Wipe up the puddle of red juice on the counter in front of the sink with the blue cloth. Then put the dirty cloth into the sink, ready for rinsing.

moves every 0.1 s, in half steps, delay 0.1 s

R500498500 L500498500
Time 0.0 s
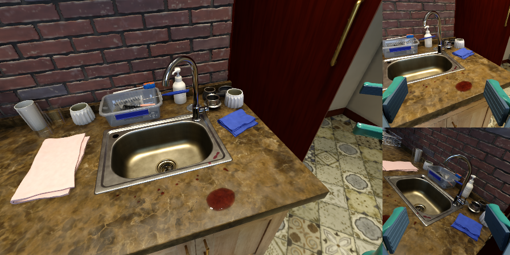C539 R583556333416507554549463579096e586497292 L480567259518507598598502482096e498504171

R497504511497500499500
R489514528494500499500
R480528548491500496500
R474540565487500494500
R472546576483500492500
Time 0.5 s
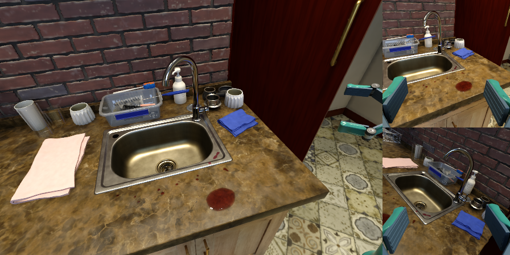C539 R579562343416513553547468582096e590497291 L480567259518507598598502482096e498504171

R471548582483502492500
R472550583483502492500
R471550582483502492500
R471550582483504492500
R469550583484504489500
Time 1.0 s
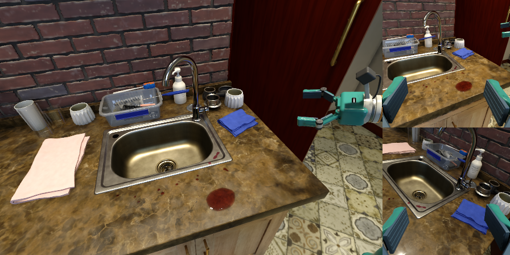C539 R570576366418527550545478587096e599501301 L480567259518507598598502482096e498504171

R470550584484504489500
R472550583483504492500
R471550582483504492500
R471552582485504491497
R471554579486504492500
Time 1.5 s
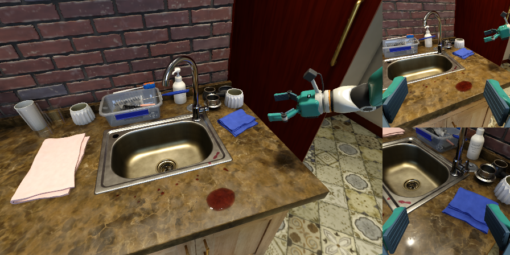C539 R562591389421541546545488588096e602510318 L480567259518507598598502482096e498504171

R473558578486504492494
R473560578486504490500
R472560576486504490496
R473562573488506491500
R475564570489506493500
